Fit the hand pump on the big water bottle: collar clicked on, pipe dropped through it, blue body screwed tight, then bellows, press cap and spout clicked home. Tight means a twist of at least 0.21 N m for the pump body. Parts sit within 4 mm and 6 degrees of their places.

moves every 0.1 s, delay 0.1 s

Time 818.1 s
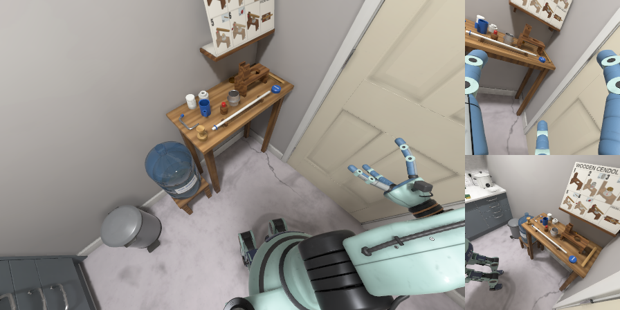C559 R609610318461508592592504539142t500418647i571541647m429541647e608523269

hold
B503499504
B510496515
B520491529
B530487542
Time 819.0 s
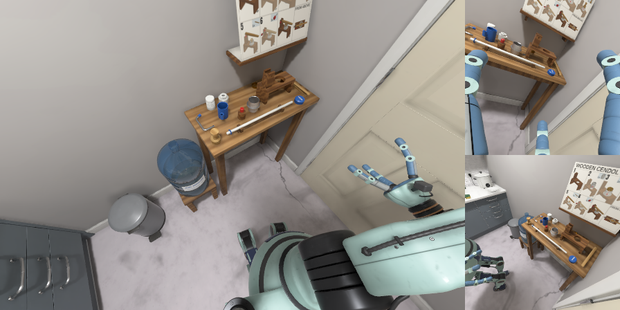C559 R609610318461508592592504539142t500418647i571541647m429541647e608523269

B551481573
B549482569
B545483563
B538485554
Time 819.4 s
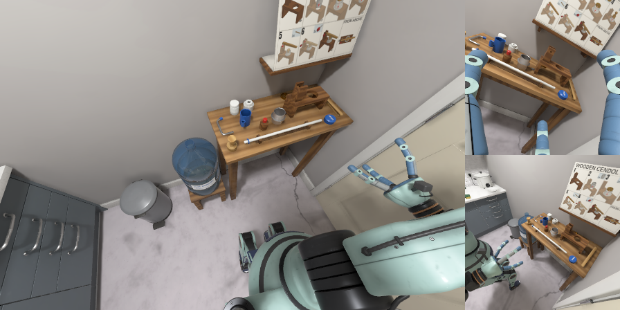C559 R609611317461508592592504539142t500418647i571541647m429541647e608523269

B531488544
B522491531
B511495516
hold
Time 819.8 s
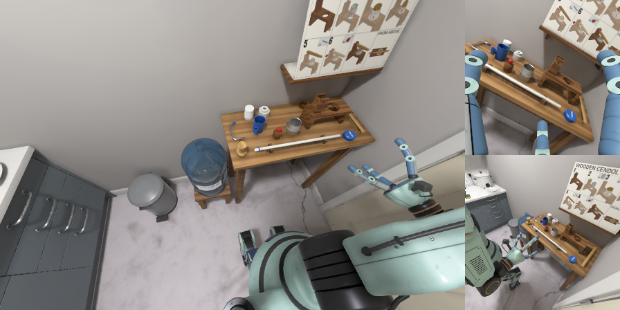C559 R609611317461508592592504539142t500418647i571541647m429541647e608523268

hold
hold
hold
hold
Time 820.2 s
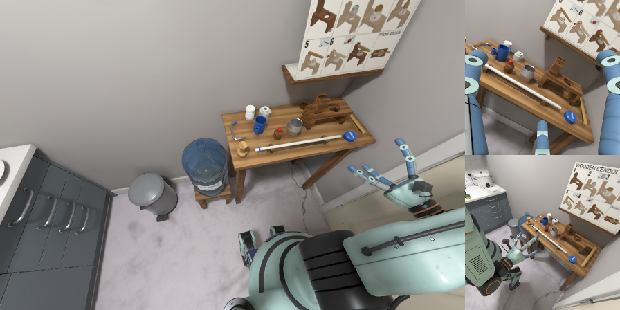C559 R609610318461508592592504539142t500418647i571541647m429541647e608523269

hold
hold
R497500504497497497500t500512500i490494500m510494500
R494501508494493494500
R490502513488489487500t500510499i491495499m509495499
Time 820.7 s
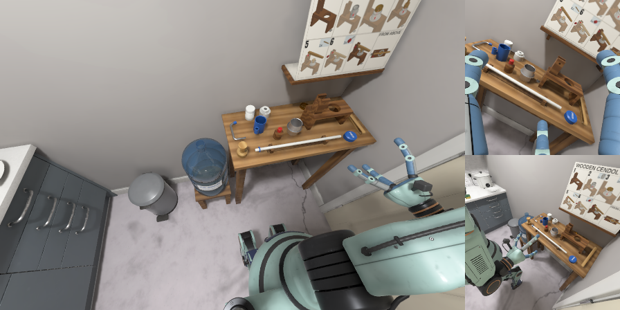C559 R608611319458512590591503542133t500425647i565537647m435537647e605521271

R487502516484486481500t500507499i491495499m509495499
R485501517481487476500t500506500i490495500m510495500
R486502516481490473500t500505500i490494500m510494500
R487502515482491470500t500506500i489494500m511494500
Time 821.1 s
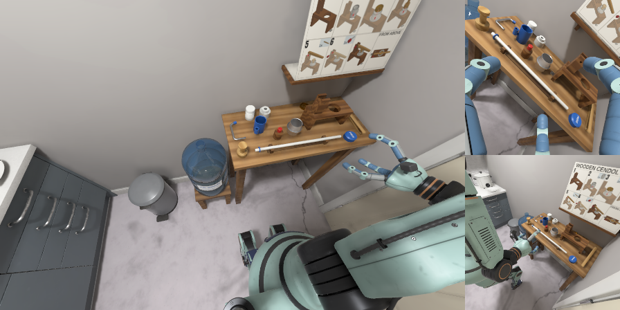C559 R601613326453551572578487561106t500436647i551530647m449530647e582509274

R488502514484493468500t500507500i490494500m510494500
R489502514486494467500t500508500i496497500m504497500
R488503513488494468500t500509500i496497500m504497500
R488503514491494468500t500509500i496498500m504498500
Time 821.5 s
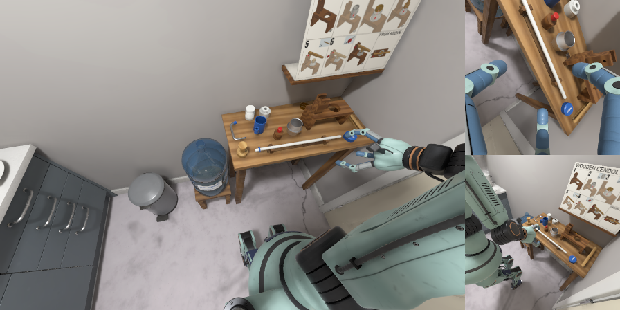C559 R598614331476579556563469572088t500444647i543525647m456525647e556502269

R487503517493493469500t500504500i499500500m501500500
R483503523495491474500t500508500i485492498m515492498
R478503531497489479500t500504500i499499500m501499500
R472506539498487488500t500513498i486492497m514492497
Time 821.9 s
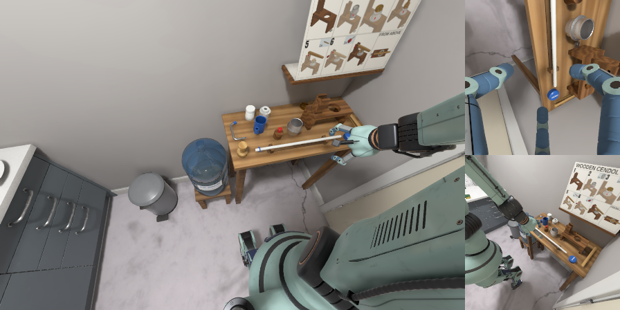C559 R590616342507588547533453582067t500454647i534520646m466520646e547501263

R467509546497485494500t500499500i506503501m494503501
R465512548496486497500
R464513549496486498500t500495501m492505501
R463514549496487499500
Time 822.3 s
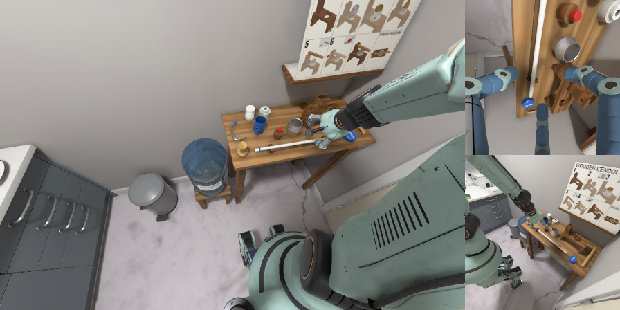C559 R575621363504590544511456589074t500454647i539522647m461522647e551504276

R463514549495488500500
R464515548493489500500
R466516546493490499500
R469516543498492497500
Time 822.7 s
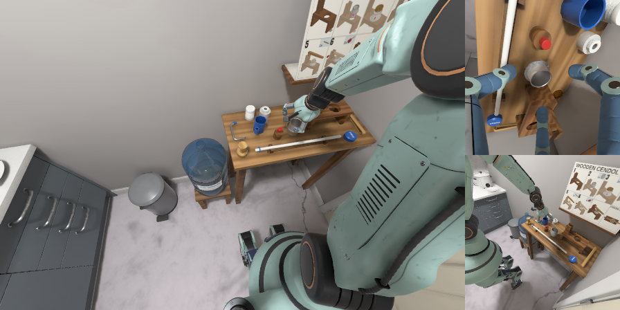C559 R558627384499593535495465593076t500454647i540523647m460523647e550512295

R473515538504494495500
R480511527508496496500
R487507516508497498500
R494503506505499499500
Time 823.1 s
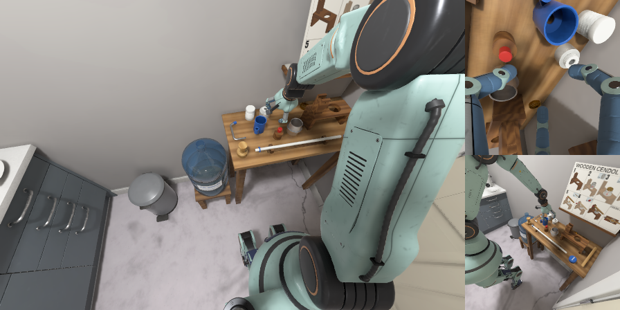C559 R549631396502591542486459590076t500454647i540523647m460523647e547518303

R499501501502500500500
hold
hold
hold
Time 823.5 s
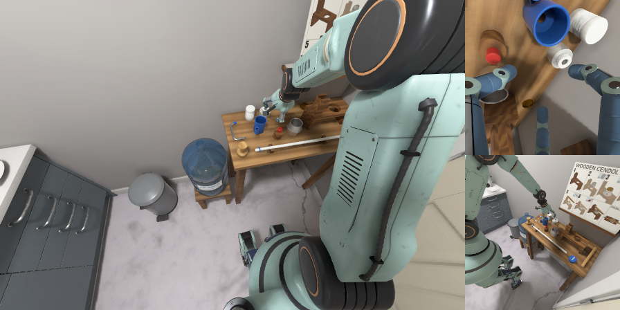C559 R548632397502589545486456589076t500454647i540523647m460523647e546518303

R500500500
R500501501
R500503508498500500500
R499505516496500500500
R497510527493500500500
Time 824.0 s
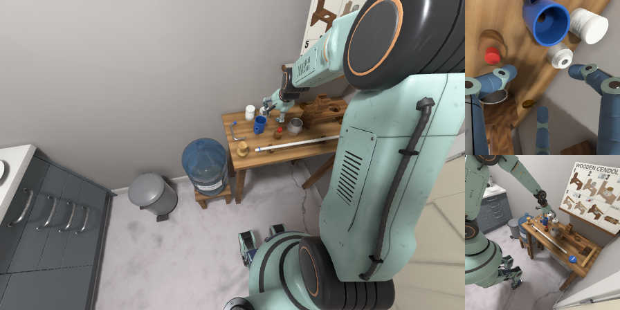C559 R548633400502591542486459590076t500454647i540523647m460523647e546520307

R495513535490500500500
R494515537488500500500
R494516534488500500500
R495516529489500500500
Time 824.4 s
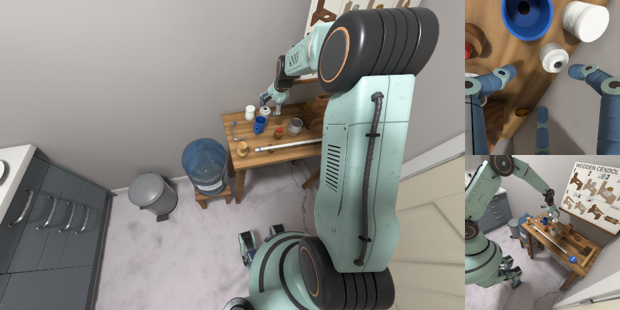C559 R545639414502597526486475596076t500454647i540523647m460523647e546536322

R495516524489500500500
R495515518489500500500
R495515514489500500500
R496511508491500499500
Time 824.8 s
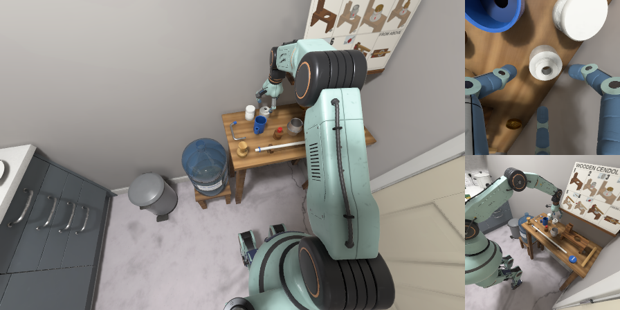C559 R544646422502599510486490599076t500454647i540523647m460523647e545557334

R497507504494500499500
R498503501
hold
hold
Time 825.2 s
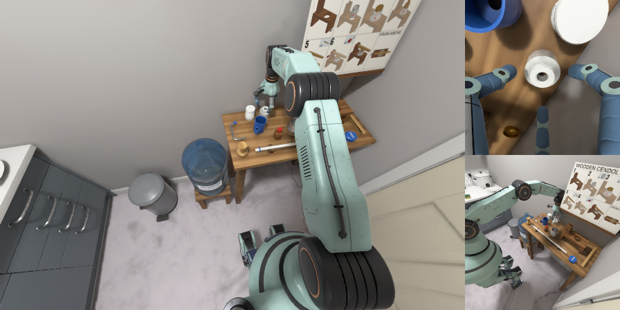C559 R543649423503600503486498599076t500454647i540523647m460523647e544564337

hold
R500503500
R500505499
R500506499
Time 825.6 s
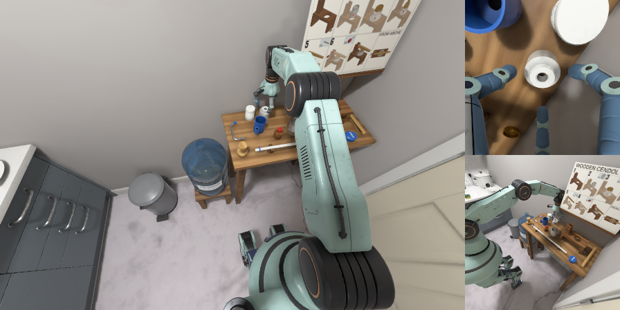C559 R543649423503600503486498599076t500454647i540523647m460523647e544564337

R500505499
R500505499
R500505499
R500506499
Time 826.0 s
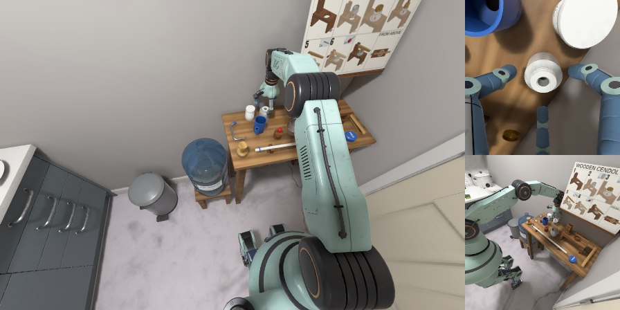C559 R543652422503600503486498599076t500454647i540523647m460523647e544564337

R500506500
R500506500
R500505500
R500505500
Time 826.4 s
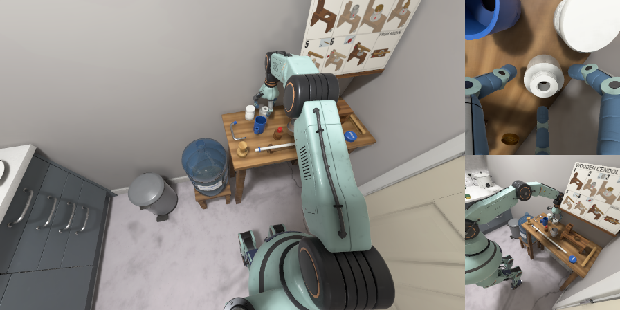C559 R543654422503600503486498599076t500454647i540523647m460523647e544565338

R500506500
R500506500
R500506500
R500506500
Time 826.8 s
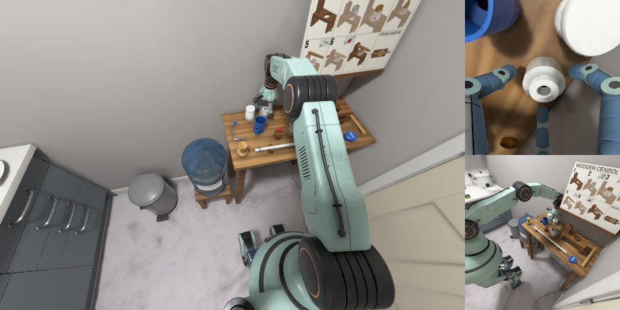C559 R543657422503600503486498599076t500454647i540523647m460523647e544567338

R500506500
R500505500
R500505500
R500505500
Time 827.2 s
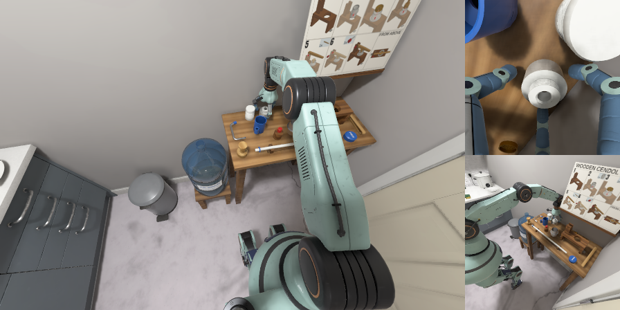C559 R543660422503600503486498599076t500454647i540523647m460523647e544568338

R500504500
R500502500
hold
Rt500506500i495497500m505497500
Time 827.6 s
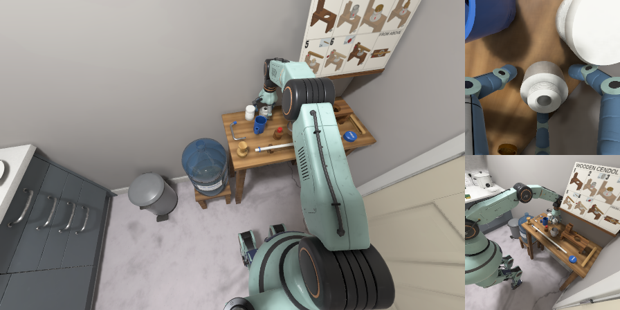C559 R543661422503600503486498599076t500454647i540523647m460523647e544569339

Rt500512500i489494500m510494500
Rt500512500i489494500m510494500
Ri490494500m510494500
Rt500508497i488494496m511494496
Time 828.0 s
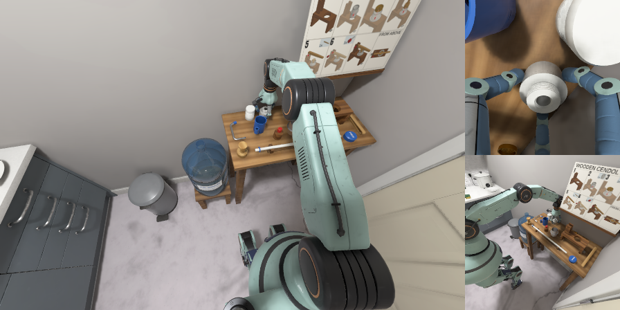C559 R543661422503600503486498599056t500465647i532518648m468518647e544569338

Rt500522491i471484486m528484487
Rt500534482i458476471m542477472
Rt500536481i456476469m544476470
hold
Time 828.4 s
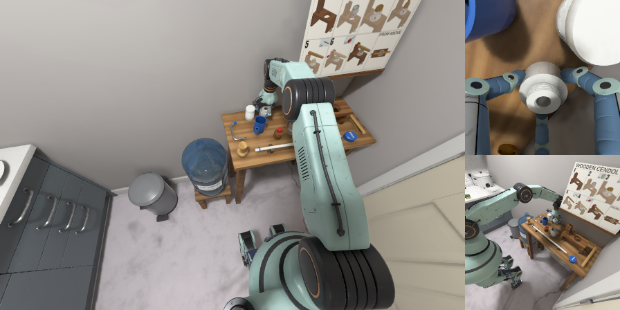C559 R543661422503600503486498599052t500468645i530517646m469517646e544569339

Rt500534483
Rt500533483
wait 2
R500495500
R500488500501502500500
R499478500504505501500
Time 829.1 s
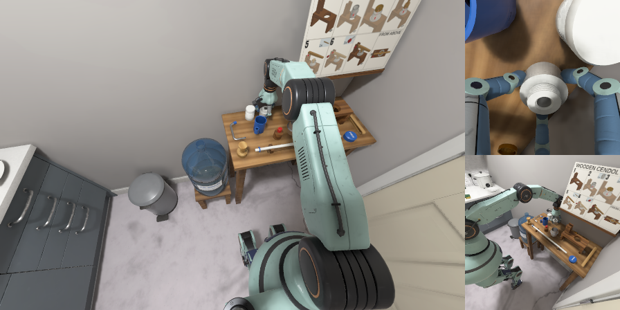C559 R543659422503600503486498599052t500468645i530517646m469517646e544567338

R498470499508508501500
R496468496512510502500
R493469493515511503500
R489471489517512504500
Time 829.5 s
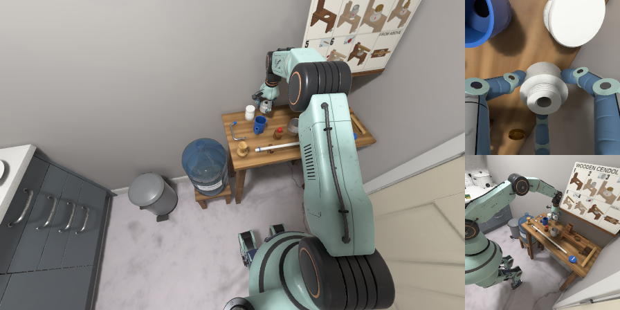C559 R541645421501598520501480598052t500468645i530517646m469517646e544547330

R485472485518512506500
R478473480515513508500
R470473474511514510500
R463477469506514511500m545477470
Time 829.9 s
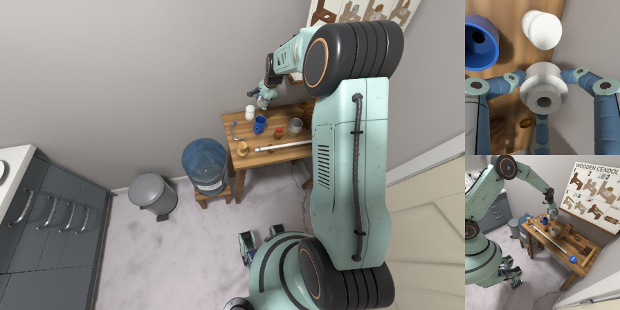C559 R531633413497591542524460588052t500468645i530517646m469517646e541528315

R458483466501515512500
R455490464498515513500
R454496464496514513500
R454502464495513513500
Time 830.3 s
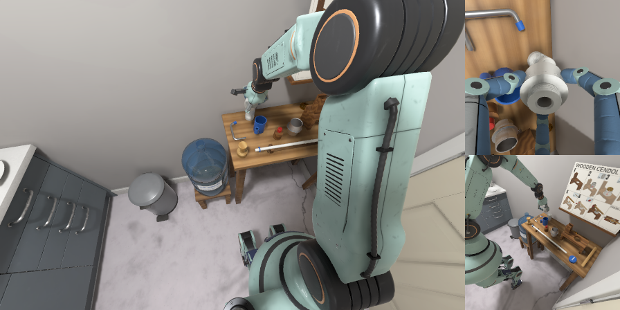C559 R514628400490589544547465581052t500468645i530517646m469518646e536519303

R454507464494513512500
R455512464493514512500
R455516465493514512500
R456521466492513511500
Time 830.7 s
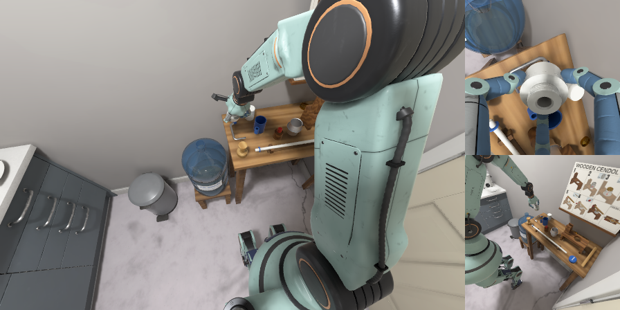C559 R494631384482590539568483571052t500469645i530517646m469518646e530517299

R458524467491513510500
R461526469492514509500
R466527473493513508500
R475522479495509507500
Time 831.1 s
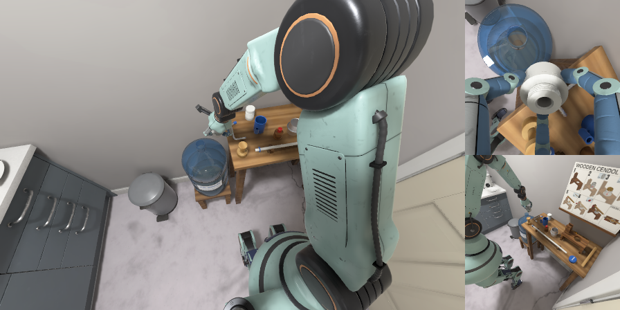C559 R476642370476592533582501557052t500469645i530517646m469518646e522521301

R484514486498506505500
R493506494499503503500
R497502498
hold
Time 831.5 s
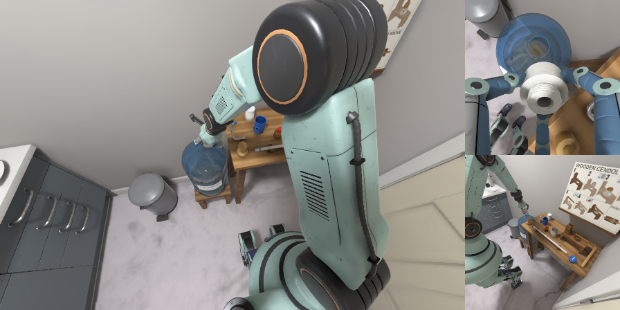C559 R470648365473591531586508550052t500469645i530517646m469518646e520522302

hold
R494503505497499498500
R486507511494499496500
R478512516490498492500
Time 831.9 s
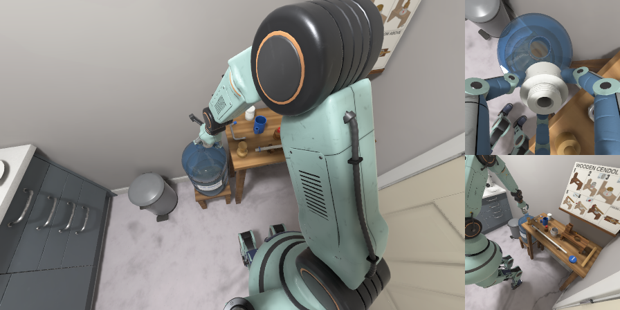C559 R467649367475593527586508550052t500469645i530517646m469518646e517526304

R474515519487497489500
R475515518486498488500t500532484i456477469
R479512515487499487500
R486510511490500488500
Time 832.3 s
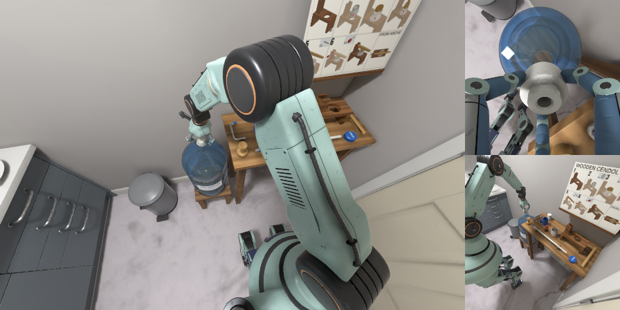C559 R458655373490599509585504552052t500469645i530517646m469518646e506543314

R491510507492500490500
R496509503496500494500
R498508501499500497500
hold
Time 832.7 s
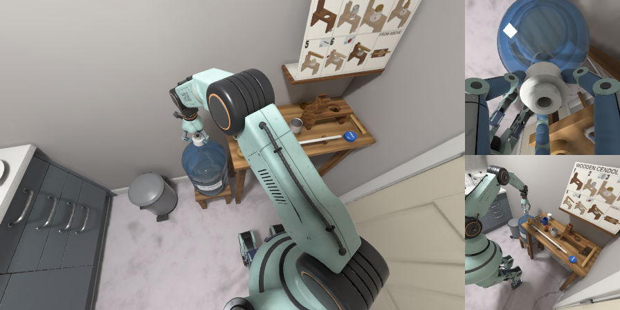C559 R455659375503600499586498552052t500469645i530517646m469518646e501553317

hold
hold
hold
R500501500
R501504501
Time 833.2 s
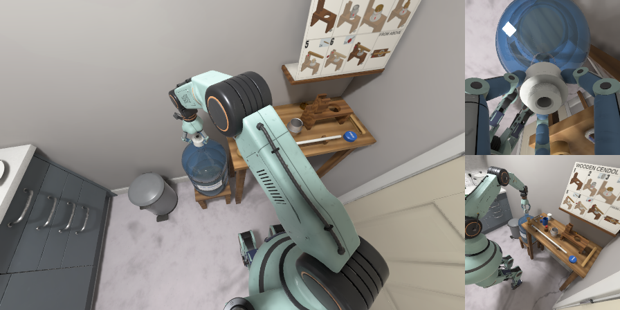C559 R455660375503600499586498552052t500469645i530517646m469518646e500553317

R501506501
R500506501
R500505500t500532485m545478470
R500505500
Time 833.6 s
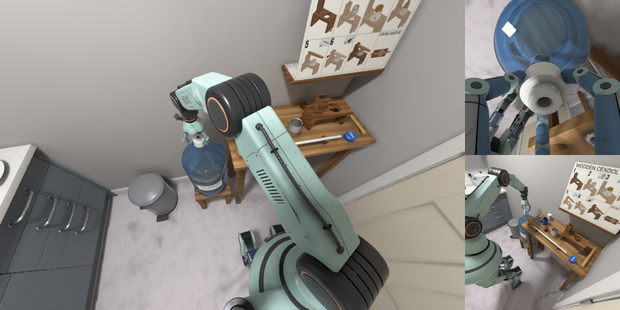C559 R455662375503600499586498552052t500469645i530517646m469518646e500555318

R500506500
R500506500
R500505500
R500505500
